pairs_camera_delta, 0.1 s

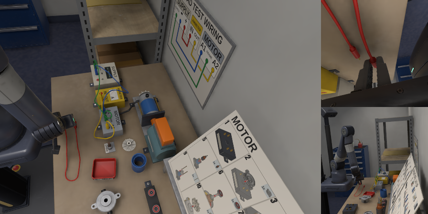R -397 64 795, -27 0 96, -92 31 -26, 11. Base. Camera 765, 12 -58 -80

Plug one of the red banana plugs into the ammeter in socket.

position x=+21 y=-42 z=-9 rotation rx=+0.3 ry=+2.9 rz=-13.9 grip=-11 | base forward=+0 left=+0 turn_left=+0.0
